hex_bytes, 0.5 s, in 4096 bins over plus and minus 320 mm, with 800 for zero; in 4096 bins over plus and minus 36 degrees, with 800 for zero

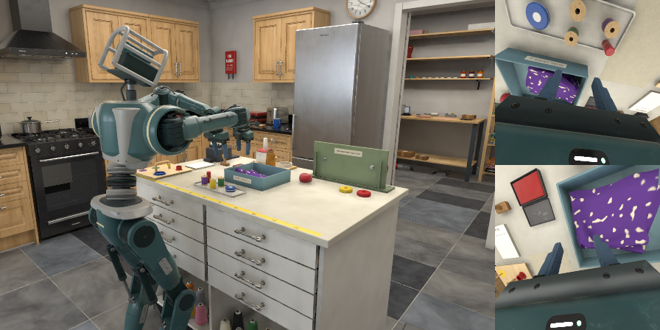R -21 356 1815, 1 96 29, 71 20 -68, 55. L -130 354 1700, 14 98 14, -74 1 68, 55. Base. Camera 512, 0 23 97, 100 0 0

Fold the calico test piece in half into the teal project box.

67A7C87215B24BB7797FA98E81C72A7F59817FA806800800800
